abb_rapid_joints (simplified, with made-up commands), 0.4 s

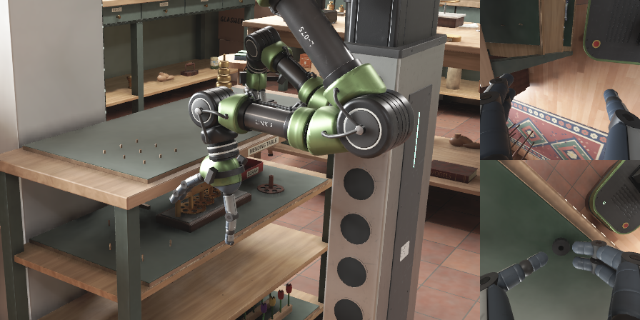R joints 15 -11 128 -20 -82 -152, 409 -344 43, 0 0 -100, -70 72 -1, 31, tips 0 -24 130, 12 24 131, -12 24 131. L joints -3 -51 143 0 -108 0, 175 216 -8, 39 -2 -92, -92 5 -39, 126, tips 0 75 145, 12 -74 147, -12 -74 147. Torso joints 577. Base. Camera -633 1328 565, 52 -80 -31, -83 -55 3
T_ROB_R: MoveAbsJ [14.5,-10.9,128.0,-19.7,-81.6,-152.2], v10, fine, tool0;
T_ROB_R: g_MoveTo 31.4;
T_ROB_R: Set_thumb [0.0,-24.4,129.7];
T_ROB_R: Set_index [11.5,24.1,131.1];
T_ROB_R: Set_middle [-11.5,23.9,130.8];
T_ROB_L: MoveAbsJ [-3.2,-51.3,142.5,0.0,-108.4,0.3], v10, fine, tool0;
T_ROB_L: g_MoveTo 126.1;
T_ROB_L: Set_thumb [0.0,75.2,145.4];
T_ROB_L: Set_index [11.5,-74.1,146.5];
T_ROB_L: Set_middle [-11.5,-74.1,146.5];
Set_torso [577.5];
Set_base [0.0,0.0,0.0];

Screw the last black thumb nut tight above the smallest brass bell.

T_ROB_R: MoveAbsJ [14.7,-10.9,127.6,-19.5,-81.3,-152.2], v10, fine, tool0;
T_ROB_R: g_MoveTo 31.2;
T_ROB_R: Set_thumb [0.0,-24.5,129.7];
T_ROB_R: Set_index [11.5,24.0,131.2];
T_ROB_R: Set_middle [-11.5,23.7,130.9];
Set_base [0.1,-0.1,0.0];
